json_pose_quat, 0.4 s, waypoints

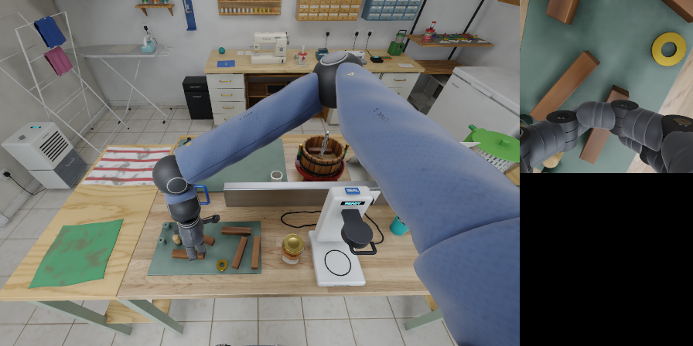R 483 215 91, 7 9 -99, -95 -30 -9, 6, tips 0 -24 177, 15 -14 156, -15 23 179. Base. Head 0 46. Camera 138 -1 806, 69 0 -72, 0 -100 0
{"arm": {"position": [0.483, 0.215, 0.091], "rotation": [0.057, -0.806, 0.589, -0.002], "gripper": 0.006, "thumb": [0.000, -0.024, 0.177], "index": [0.015, -0.014, 0.156], "middle": [-0.015, 0.023, 0.179]}, "base": [0.000, 0.000, 0.000], "head": [0.000, 0.803]}

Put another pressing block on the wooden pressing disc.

{"arm": {"position": [0.473, 0.226, 0.069], "rotation": [0.059, -0.806, 0.589, 0.001], "gripper": 0.007, "middle": [-0.015, 0.022, 0.178]}}
